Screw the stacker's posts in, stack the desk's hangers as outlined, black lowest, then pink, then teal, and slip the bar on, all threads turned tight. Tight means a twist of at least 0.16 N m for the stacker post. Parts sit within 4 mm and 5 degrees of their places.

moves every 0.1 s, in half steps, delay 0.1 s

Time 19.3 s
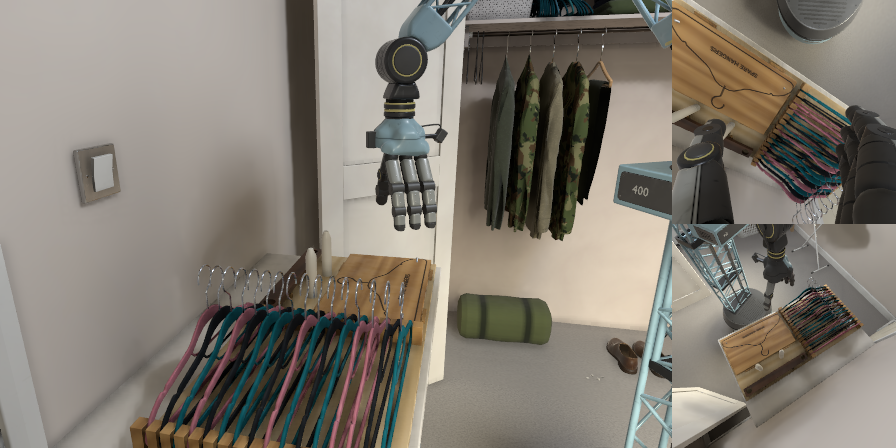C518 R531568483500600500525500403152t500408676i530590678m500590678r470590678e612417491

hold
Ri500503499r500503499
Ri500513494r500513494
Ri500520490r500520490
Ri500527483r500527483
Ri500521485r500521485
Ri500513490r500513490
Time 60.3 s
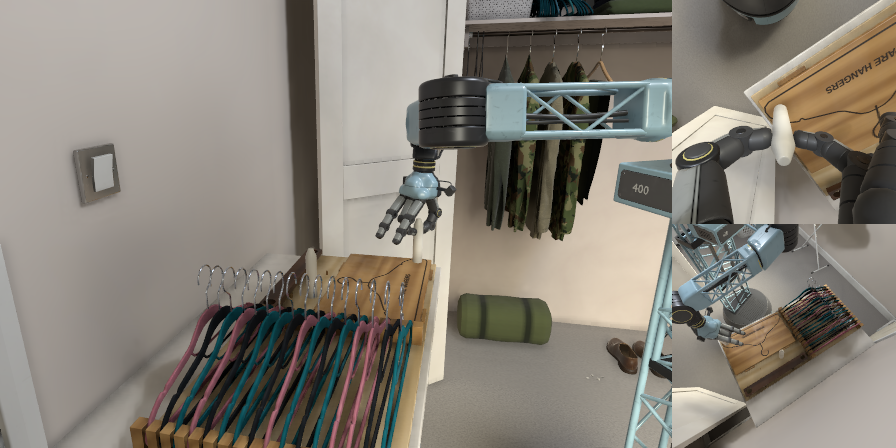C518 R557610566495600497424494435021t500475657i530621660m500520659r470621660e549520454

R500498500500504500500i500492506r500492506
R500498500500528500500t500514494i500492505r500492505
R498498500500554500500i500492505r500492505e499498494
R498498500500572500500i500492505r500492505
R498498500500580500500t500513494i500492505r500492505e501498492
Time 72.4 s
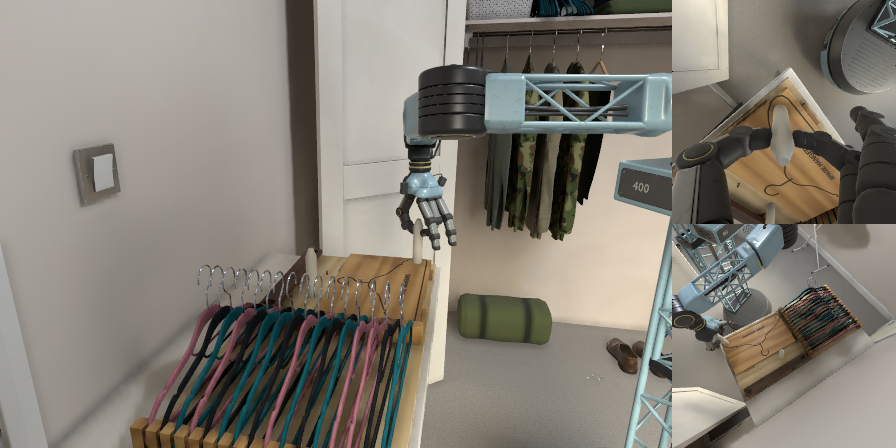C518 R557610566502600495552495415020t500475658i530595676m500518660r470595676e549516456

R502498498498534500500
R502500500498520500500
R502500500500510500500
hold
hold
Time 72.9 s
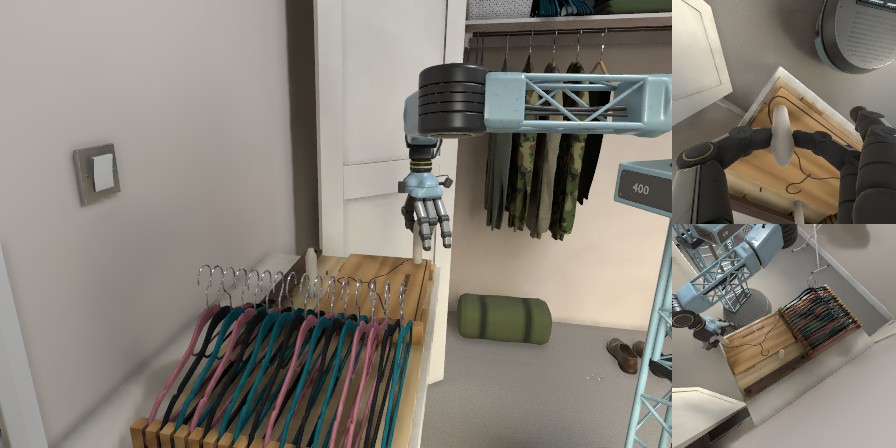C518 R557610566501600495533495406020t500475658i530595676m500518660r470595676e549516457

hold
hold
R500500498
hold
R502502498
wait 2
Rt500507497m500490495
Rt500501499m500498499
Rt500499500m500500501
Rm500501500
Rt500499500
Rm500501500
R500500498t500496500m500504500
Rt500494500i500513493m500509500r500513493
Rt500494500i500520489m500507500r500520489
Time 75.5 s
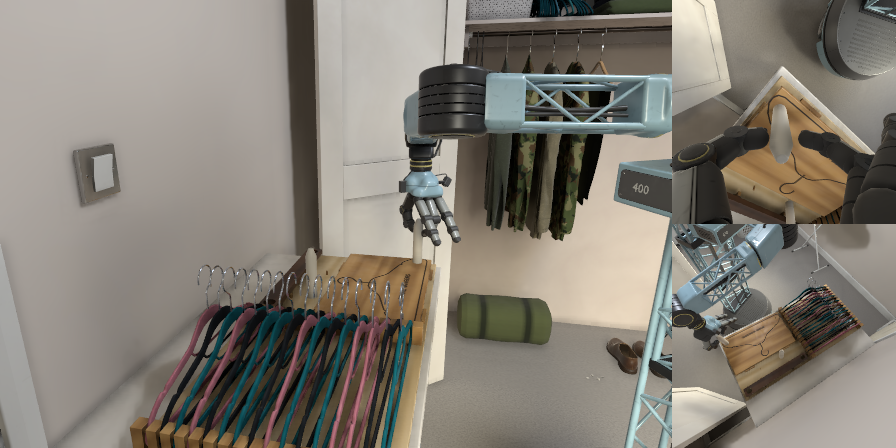C518 R558609566501600495543495410035t500469658i530625657m500528660r470624657e549516456

R500478500500426500500t500499500e501492494
R500476498500418500500t500498500m500502500e502488488
R498468498500414500500e502480486
R500470500502414500500t500499500e502484486
R500472500502416500500t500498500m500502500e502486486
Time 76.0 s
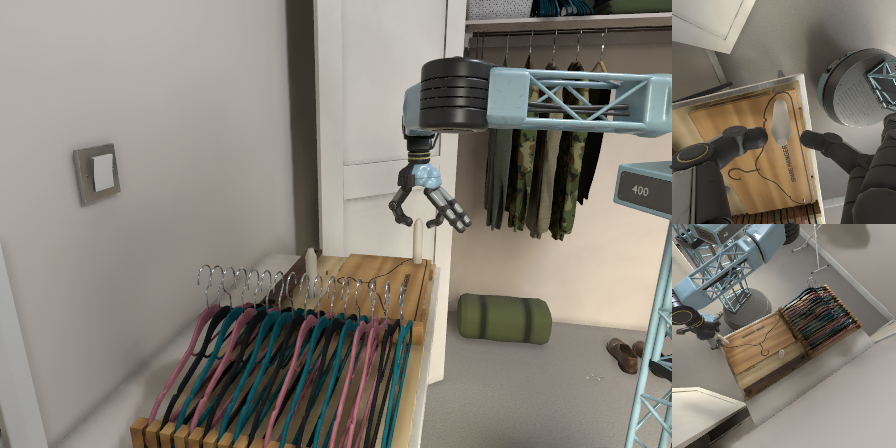C518 R557603566504600496590495457039t500468658i530625657m500531660r470624657e549513454

R499476496502416500500e502486477
R495474495504416499500t500498500e504482475
R487474492504414501500t500498500m500501500e504484473
R480478487504412501500t500499500m500499500e505482469
R466482479504412501500t500498500m500501500e506480465
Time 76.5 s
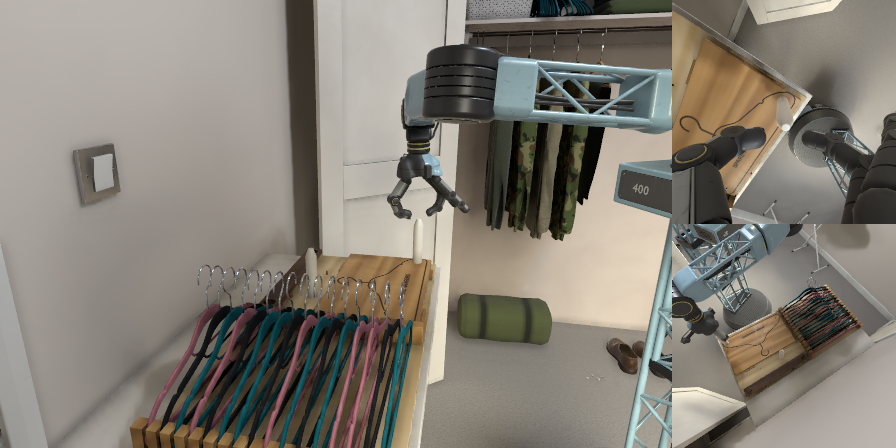C518 R556596565504600503594495533043t500466658i530625657m500532660r470624657e550509449

R455486471502410502500e508480462
R439486461503408504500e510476460
R426490455503406504500e510482460
R415492449500408502500t500499500m500501500e510484460
R410498446500414502500e509488466
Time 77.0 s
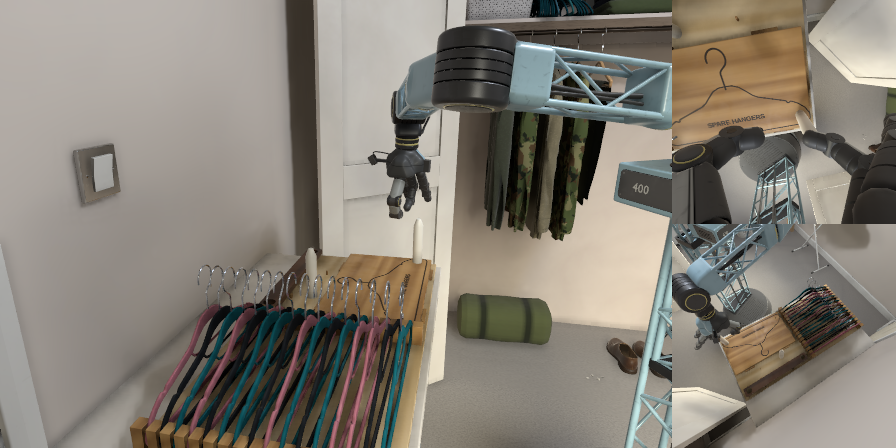C518 R542592557498600506538495592046t500464658i530625657m500533660r470624657e552503438

R406500444500422502500e508490472
R406502444500428500500e506496477
R406506442500434498500e505500481
R404508445500438498500e503508483
R404506445500440498500e502510488
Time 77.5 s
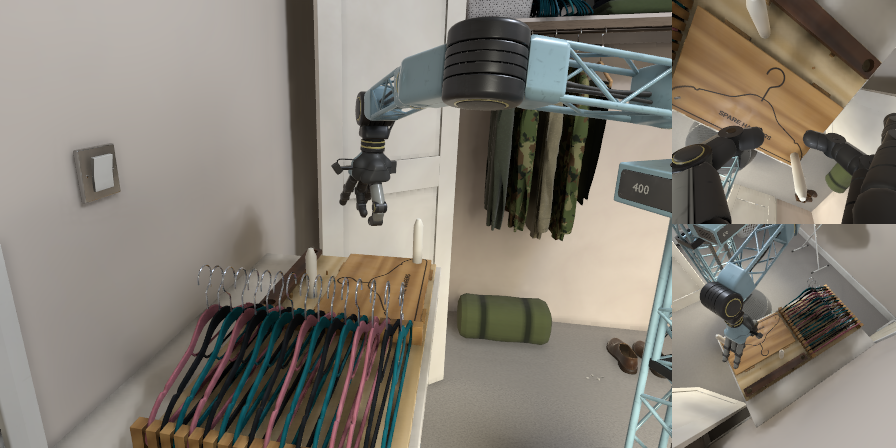C518 R518593542495600503468495595047t500464658i530625657m500534660r470624657e554502431

R404508443500442498500e501510492
R404508445502444500500e501512492
R410508448502448500500e499512496
R424506454502454500500e498512500
R444504467500466500500
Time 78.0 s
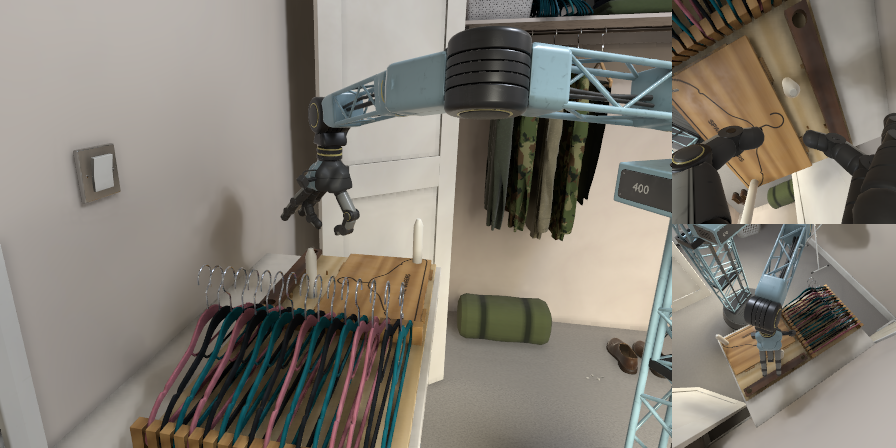C518 R492595528497600502424496565047t500464658i530625657m500534660r470624657e554505429

R464504479500480500500
R485500492500492502500
R495500497
hold
R500500500500500500500
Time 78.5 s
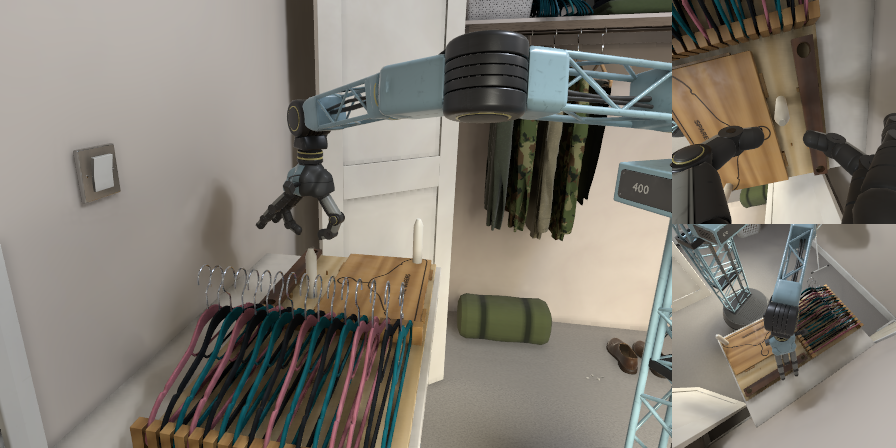C518 R484596523497600502414496551047t500464658i530625657m500534660r470624657e554506429

hold
hold
hold
R500522500
R500548502e496530503
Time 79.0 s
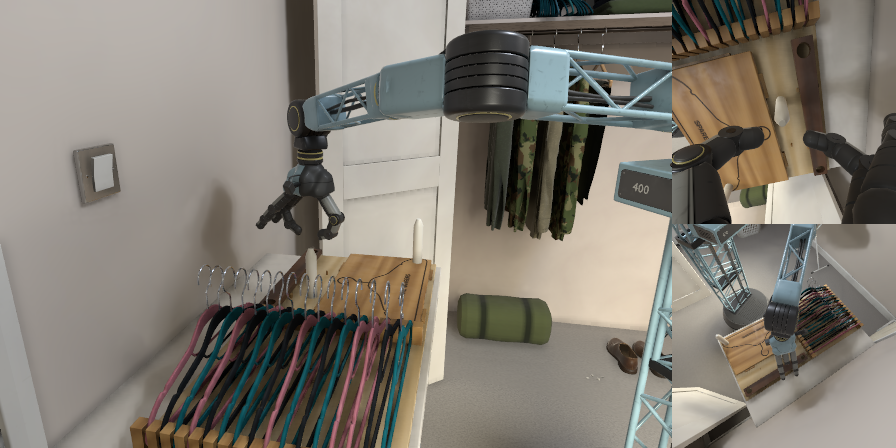C518 R484596523497600502414496551047t500464658i530625657m500534660r470624657e554506429

R500566502e496538503
R500566502e495536507
R500558500e497534505
R500546502t500501500m500499500
R500528500t500504500m500496500
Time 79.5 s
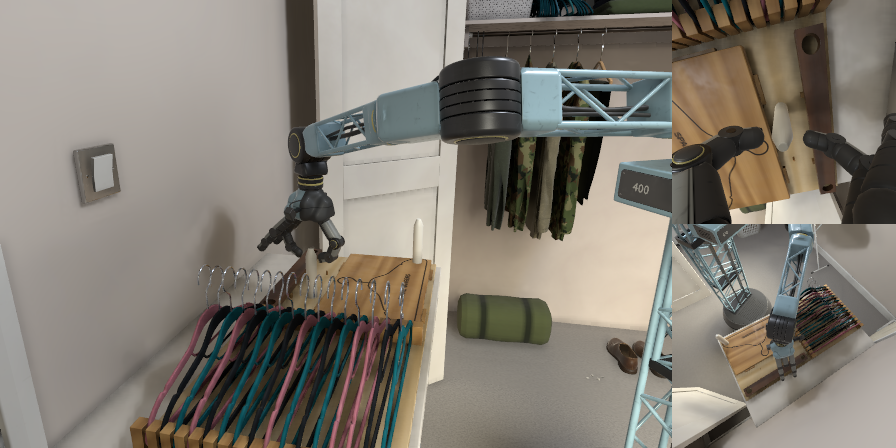C518 R484612523497600502414496551047t500464658i530625657m500534660r470624657e553515431

Rt500508500m500492500
Rt500510500m500490500
Rt500511500m500489500
Rt500510500m500493500
Rt500508500m500494500
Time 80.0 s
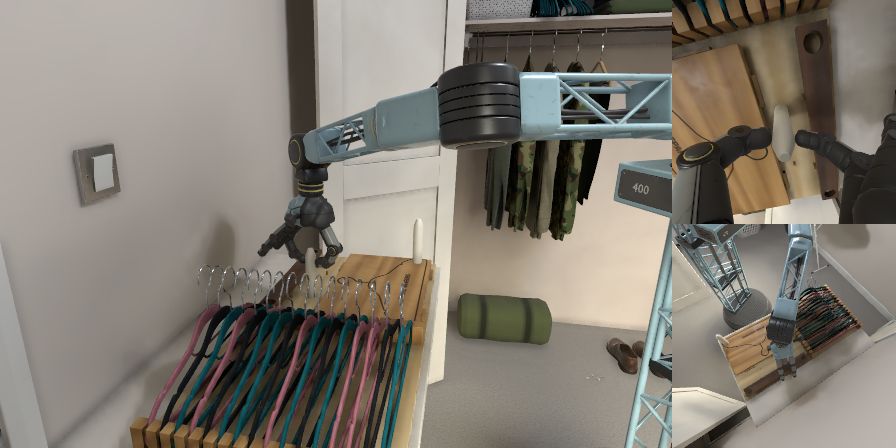C518 R483614523497600502414496551024t500475658i530625657m500522661r470624657e553516431

Rt500497499i500499501m500496498
Rt500499497i500494505m500490494r500497503
Rt500502496i500493506m500485491r500493506
Rt500506496i500492506m500487493r500491507
Rt500509497i500492506m500487495r500492506
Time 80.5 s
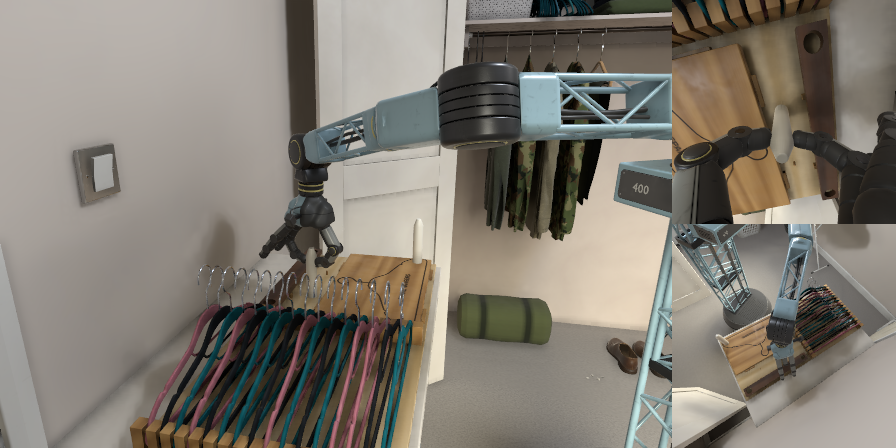C518 R484614523497600502414496551021t500474657i530619661m500519659r470620661e553516431

Rt500509497i500492506r500492506
Ri500492505m500487495r500492505
Ri500492505m500486494r500492505
R500496502i500492505r500492505
R500476502i500492505r500492505
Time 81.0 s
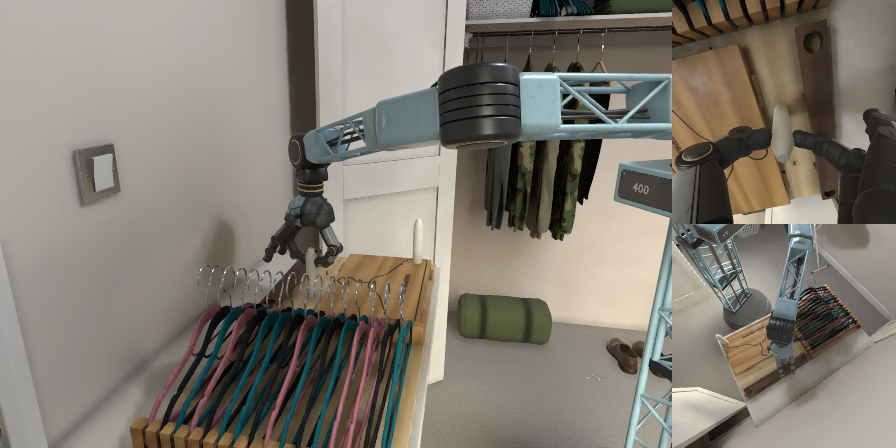C518 R483614523497600502414496551021t500475657i530607670m500519660r470607670e553516431

R504456497500498500500i500492504m500486493r500493504
R516446487500490500500i500493503e508468476
R534454474500480500500i500494502e514468459
R555470455500464500500r500498501e522466438
R576484441500452500500e529464426
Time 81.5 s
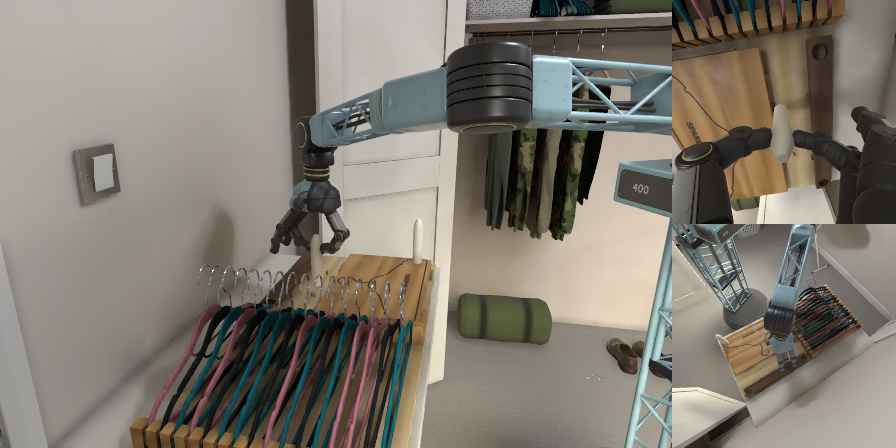C518 R488603520496600502409495541021t500475657i530595675m500519660r470599675e555510426

R587494435500444498500e536464419
R586496433500438498500e537466425
R579500439500434498500e536470433
R574502443502430498500e535474440
R570502446502426498500e534476446
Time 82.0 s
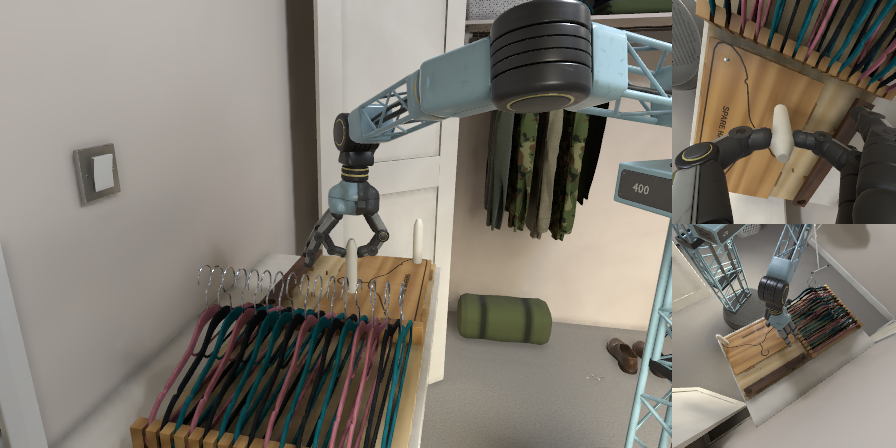C518 R509602503495600499401495488021t500475657i530594676m500519660r470598675e564500407

R567502449502424498500e533476452
R565504451500422498500e530478461
R561504452500424498500e530478463
R557504454500430498500e530480463
R550502461502440498500e527482469
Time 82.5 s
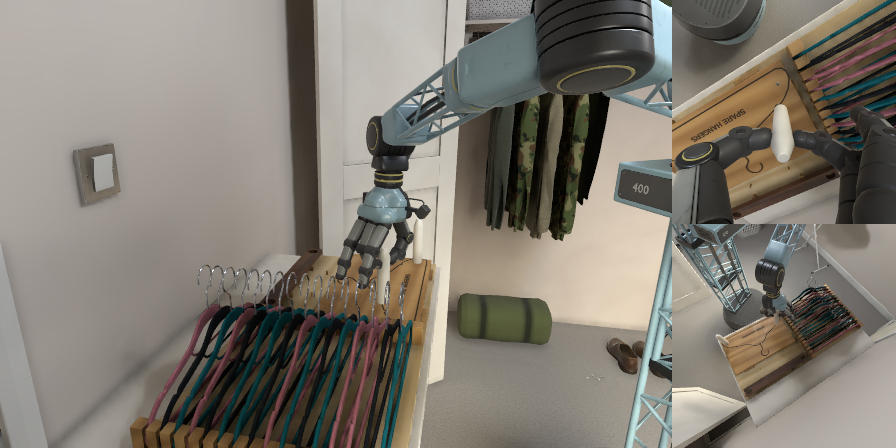C518 R526603490496600497432495427021t500475657i530594676m500519660r470598675e573493394

R540502469502452498500e522488476
R527502479500466498500e515494481
R518502487500478498500
R509500494
hold
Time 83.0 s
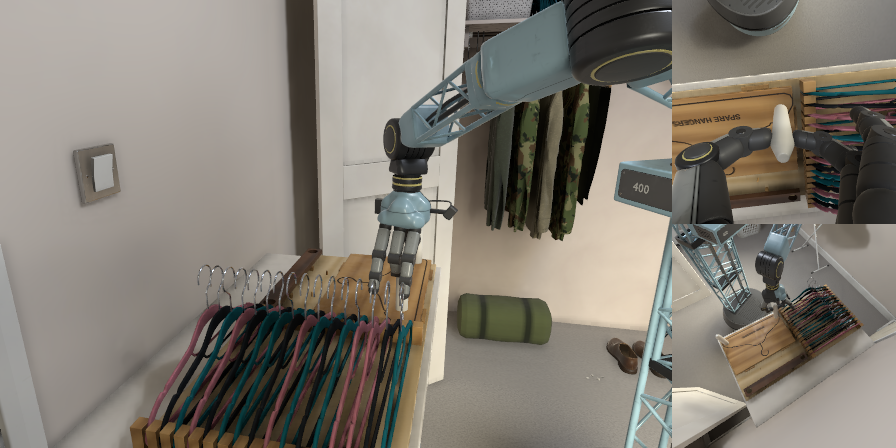C518 R535603483498600496461496408021t500475657i530594676m500519660r470598675e578490387

R500500500500500500500
hold
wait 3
R502506500
R504512499498500502500
R502512502
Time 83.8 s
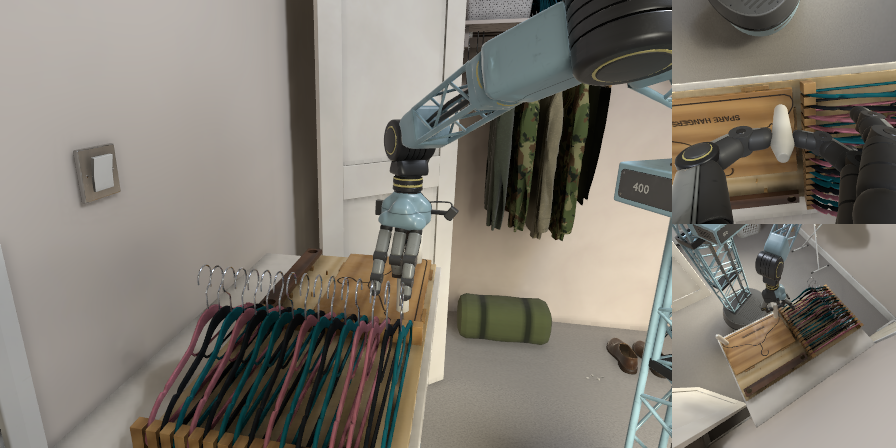C518 R535604483498600496461496408021t500475657i530594676m500519660r470598675e578490387

R502506502
R500504500
R500506500
R500508500
R500508500
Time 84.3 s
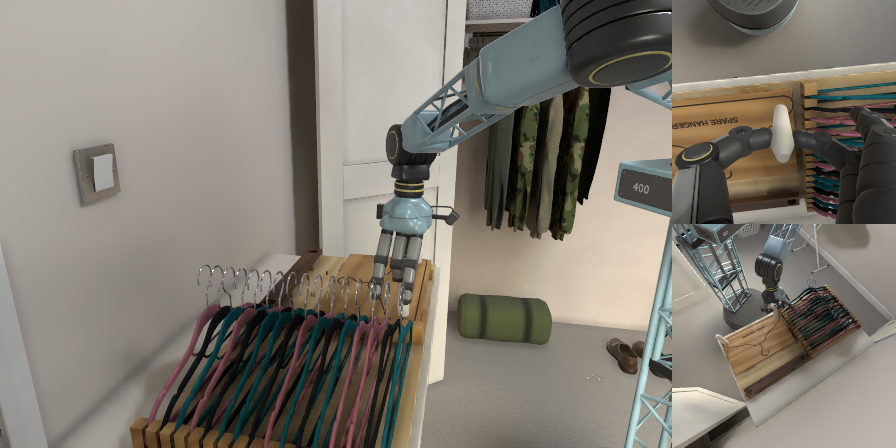C518 R535607483497600496461495408021t500475657i530594676m500519660r470598675e578491388

hold
hold
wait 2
R500506500t500510496m500484492r500499500
R500512502500504500500t500511495m500483491
R500510502500526500500t500512495i500500501m500481490r500498500e499514496
